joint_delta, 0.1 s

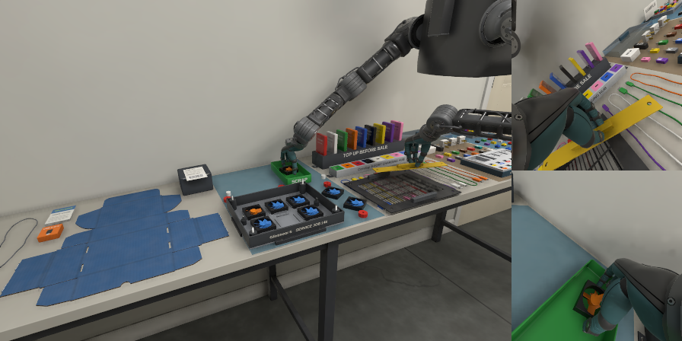R joints 51 2 -71 45 16 -91 119, 613 -122 819, 1 -1 -100, 31 -95 1, 45, tips 13 5 124, 15 87 125, 6 45 63, -10 43 56. L joints -20 45 -42 136 39 -58 -41, 160 62 865, 0 -3 -100, 1 100 -3, 7, tips 14 -35 124, 23 -57 125, 6 -58 125, -10 -43 56. Torso joints 451. Base. Camera 875 989 1292, -10 -92 -38, -99 13 -6

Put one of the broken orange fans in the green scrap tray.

R505521508555502460496501t500499500i500500500m500500501r500500501 L501499500500500499500493t502486496i499509497m500506497r500500500 B500500500
